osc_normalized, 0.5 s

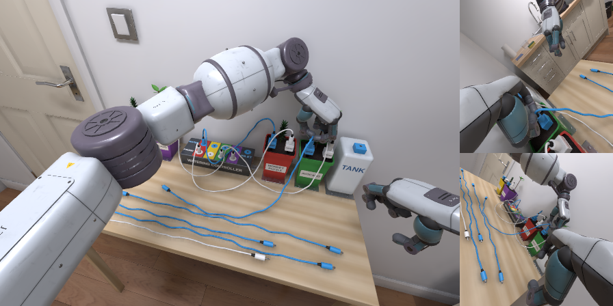R 670 -294 171, 24 0 -97, 78 59 20, 35, tips 23 20 140, 23 96 141, 9 54 93. L 909 -151 193, 14 -9 -99, 26 96 -5, 0, tips 20 -49 131, 28 -64 133, 9 -56 79. Base. Camera 334 -27 578, 74 18 -65, 25 -97 2

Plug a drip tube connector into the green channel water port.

[0.000, 0.000, 0.000, 0.000, 0.000, 0.000, 0.41, 0.000, 0.000, 0.000, 0.000, 0.000, 0.000, 0.000, 0.000, 0.000, -0.007, 0.001, 0.033, 0.000, 0.000, 0.000, 1.00, 0.000, -0.006, -0.007, 0.000, 0.000, 0.000, 0.000, 0.000, 0.000, 0.000, 0.000, 0.000]
